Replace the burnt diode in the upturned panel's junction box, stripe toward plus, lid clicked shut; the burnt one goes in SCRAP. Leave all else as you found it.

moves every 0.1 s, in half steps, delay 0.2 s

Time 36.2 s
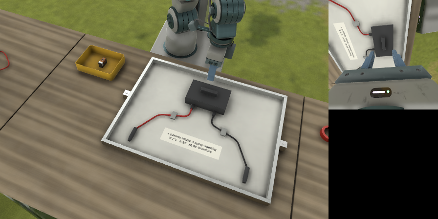C554 R544665406500600500537500593052e528591492

hold
hold
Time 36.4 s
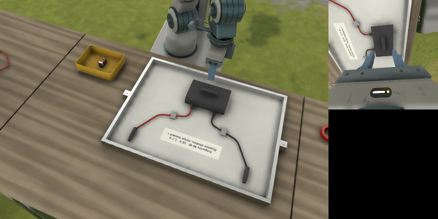C554 R544665406500600500537500593052e528591492

hold
hold
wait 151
done
